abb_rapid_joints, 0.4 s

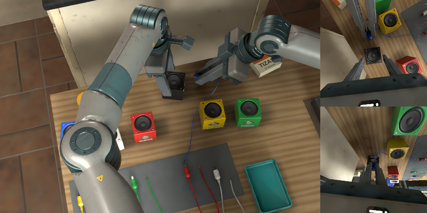R joints 73 22 -74 82 81 -63 -13, 732 26 96, 20 53 -82, -93 36 1, 13. L joints 84 16 -88 54 -86 84 -75, 765 109 64, -6 -16 -99, -93 37 0, 72. Torso joints 736. Camera 190 253 1110, 43 -9 -90, -24 -97 -2
T_ROB_R: MoveAbsJ [73.3,22.3,-74.1,82.1,81.1,-63.0,-13.3], vmax, fine, tool0;
T_ROB_R: g_MoveTo 12.6;
T_ROB_L: MoveAbsJ [83.6,16.3,-87.8,53.8,-85.9,83.7,-74.9], vmax, fine, tool0;
T_ROB_L: g_MoveTo 71.5;
Set_torso [736.0];

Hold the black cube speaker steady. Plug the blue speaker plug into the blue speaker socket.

T_ROB_R: MoveAbsJ [73.5,17.6,-75.1,81.6,76.9,-62.4,-6.6], vmax, fine, tool0;
T_ROB_R: g_MoveTo 0.0;
T_ROB_L: MoveAbsJ [86.1,23.2,-87.0,58.1,-84.2,89.8,-94.8], vmax, fine, tool0;
